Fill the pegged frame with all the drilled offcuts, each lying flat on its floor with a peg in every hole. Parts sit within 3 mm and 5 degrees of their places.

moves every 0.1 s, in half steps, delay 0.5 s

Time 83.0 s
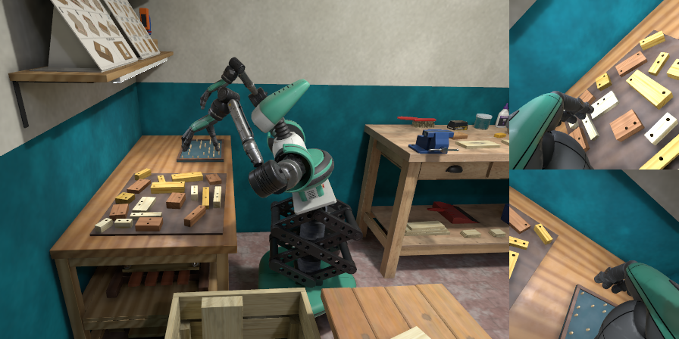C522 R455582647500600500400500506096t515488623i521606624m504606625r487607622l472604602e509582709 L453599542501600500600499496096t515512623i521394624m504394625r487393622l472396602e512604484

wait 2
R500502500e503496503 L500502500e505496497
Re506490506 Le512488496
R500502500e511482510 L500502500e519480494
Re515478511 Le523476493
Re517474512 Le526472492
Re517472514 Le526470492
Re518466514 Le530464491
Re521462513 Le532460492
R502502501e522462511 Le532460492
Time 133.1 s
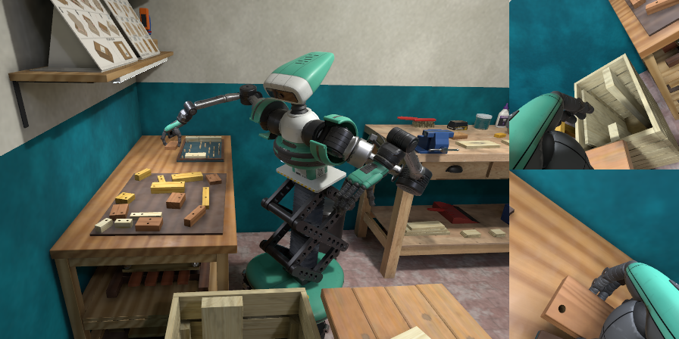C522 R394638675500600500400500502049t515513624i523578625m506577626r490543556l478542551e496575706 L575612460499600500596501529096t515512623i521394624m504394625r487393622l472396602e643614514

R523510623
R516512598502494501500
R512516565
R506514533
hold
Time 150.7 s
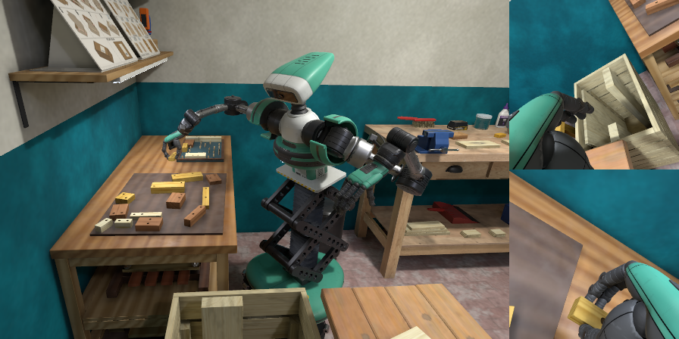C522 R404638629500600500402500518022t515528624i524565625m506565625r490542556l478542551e475588697 L576612460499600500596501529096t515512623i521394624m504394625r487393622l472396602e643614514

R522504640502558501500
R522506638503556499500
R520508637501558498500
R520510637503558499500
R519510635502556501500
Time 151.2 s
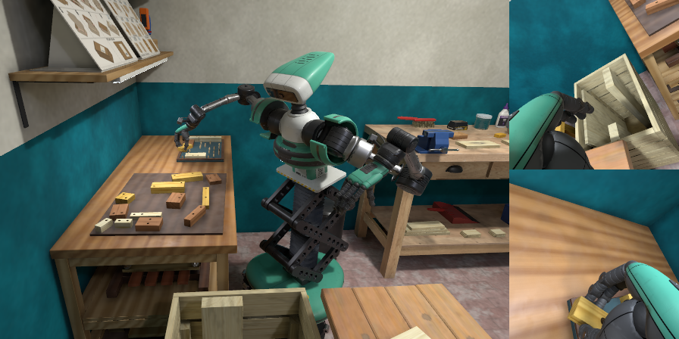C522 R410638663500600499422501562022t515528624i524565625m506565625r490543556l478542551e493575705 L576612460499600500596501529096t515512623i521394624m504394625r487393622l472396602e643614514

R520512626502552501500
R516514604500542500500
R513518570501528498500
R505516535503514499500
R502510513502506501500e497510501
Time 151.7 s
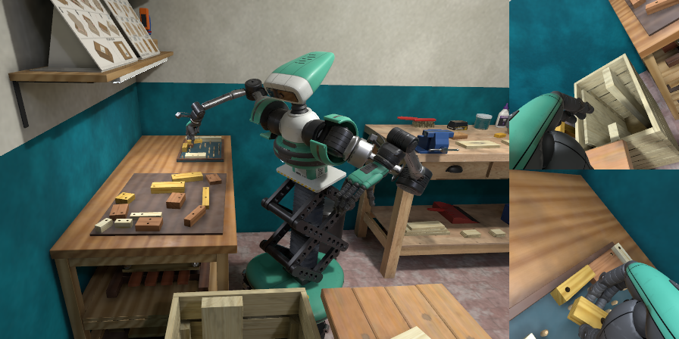C522 R416640698500600499461500592022t515528624i524565625m506565625r490543556l478542551e502569706 L576612460499600500596501529096t515512623i521394624m504394625r487393622l472396602e643614514

R499502502
hold
hold
R502514501501502504500
R503528499500502506500
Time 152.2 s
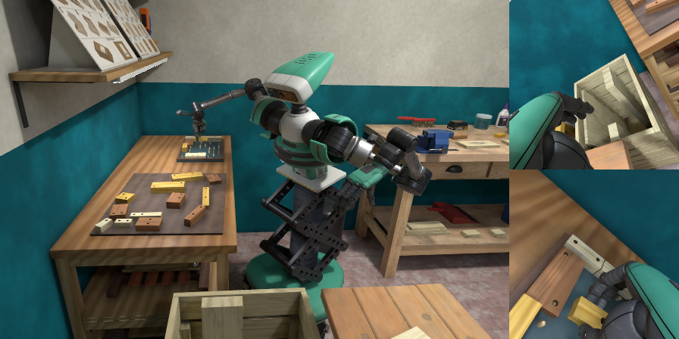C522 R420644720500600500492500600022t515528624i524565625m506565625r490543556l478542551e502569706 L576612460499600500596501530096t515512623i521394624m504394625r487393622l472396602e643614514

R503528499500502506500
R500516500
R500508500
R500504500
R498504499
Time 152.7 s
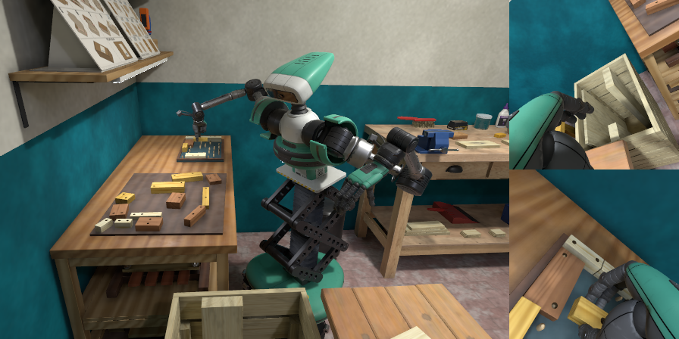C522 R420645721499600500493500600022t515528624i524565625m506565625r490543556l478542551e502570706 L576612460499600500596501529096t515512623i521394624m504394625r487393622l472396602e643614514

R496504501
hold
R500502500
R500506500
R500510500
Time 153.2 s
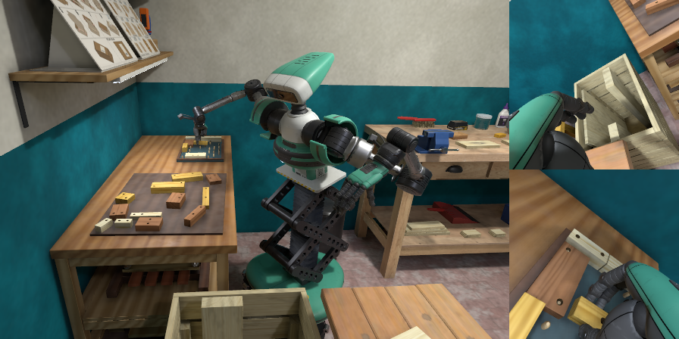C522 R420649721496600500494500600022t515528624i524565625m506565625r490543556l478542551e502570707 L576612460499600500596501529096t515512623i521394624m504394625r487393622l472396602e643614514

R500514500t502515496i498491498m500492497
R500514500t501511497i499493498m500494497
R500512500t500504499i500498499m500498499
Rt500499500i500501500m500501500
R500502500t500499500i500502500m500502500
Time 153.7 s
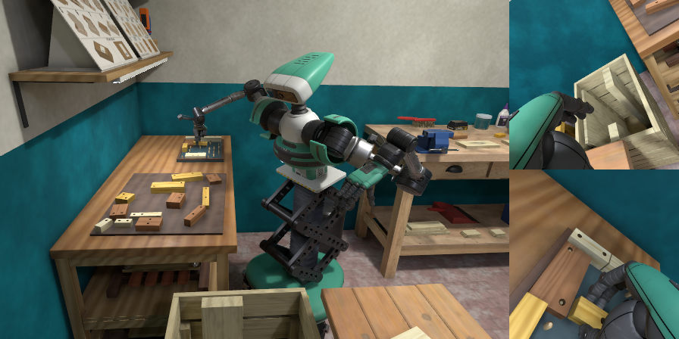C522 R419650721496600500494500600022t515528624i524565625m506565625r490543556l478542551e501571706 L576612460499600500596501529096t515512623i521394624m504394625r487393622l472396602e643614514

Rt500499500i500502500m500502500
Rt500498500i500503500m500503500
Rt500497500i500503500m500503500
Ri500503500m500503500r500499502l500499501
Rr500497503l501498505
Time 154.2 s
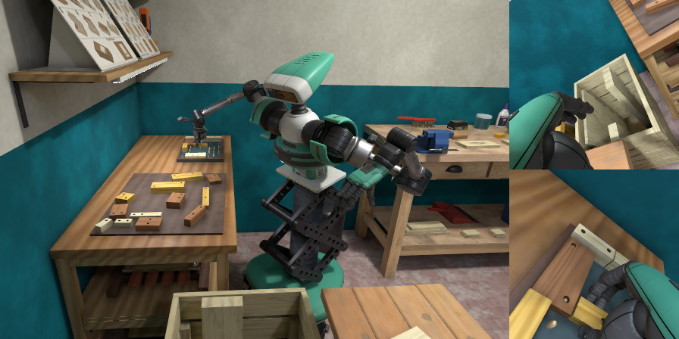C522 R419653721496600500494500600023t515527624i524565625m506565625r490543556l478542551e500572706 L576612460499600500596501529096t515512623i521394624m504394625r487393622l472396602e643614514

Rr500498506l500499503
Ri500501500r500499504l501498505
Rl500500503
R500490500r500500502l500500503
R503474499t500499500r500500502l500500502
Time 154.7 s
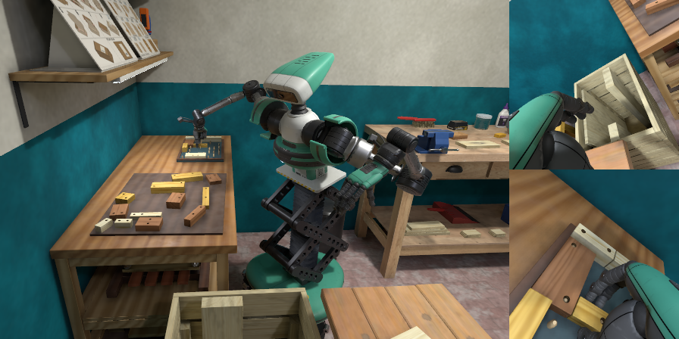C522 R419653721496600500494500600031t515524624i524570625m506570625r490543556l478542551e500572706 L576612460499600500596501529096t515512623i521394624m504394625r487393622l472396602e643614514

R503452490501490498500r500500502
R504436474501476496500r500500502
R504440451501456496500t500498500i500501500m500502500r500500502l501500501
R505464428501440498500r500500502
R505486415501428498500i500501500l500499501
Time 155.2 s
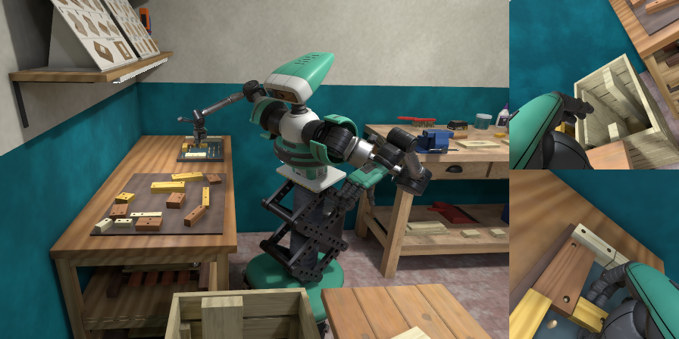C522 R419653721496600500494500600033t515523624i524571625m506571625r490540562l478540557e500571706 L576612460499600500596501529096t515512623i521394624m504394625r487393622l472396602e643614514

R504496411500424500500e546492502
R504496411500422500500e543496504
R506496411498422499500e537498502
R506494411499424497500
R506496411500424500500
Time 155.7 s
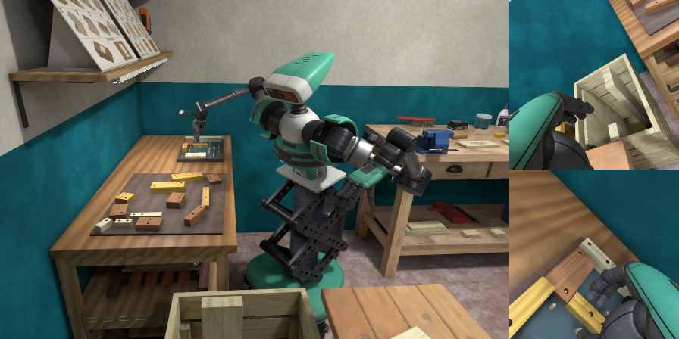C522 R420641712498600501468499595036t514521624i524572625m506572625r490540565l479540559e508566706 L576612460499600500596501529096t515512623i521394624m504394625r487393622l472396602e643614514

R504496411500422500500
R506496411498422499500
R508496412498424499500e501504503
R510496413498424499500e494510504
R510498411498422499500e484518505
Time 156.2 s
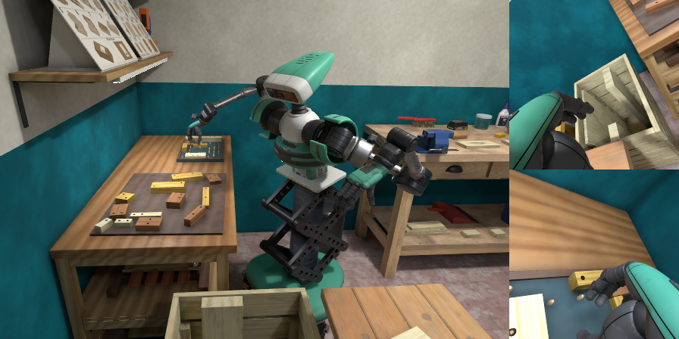C522 R421640690499600500416499555037t514521624i524573625m506573625r490540566l478539560e517565707 L576612460499600500596501529096t515512623i521394624m504394625r487393622l472396602e643614514

R510498411500422500500e474526508
R513498409500422500500e467536510
R514498412499424497500e456544511
R516500413499424497500e447550508
R517500411499422497500
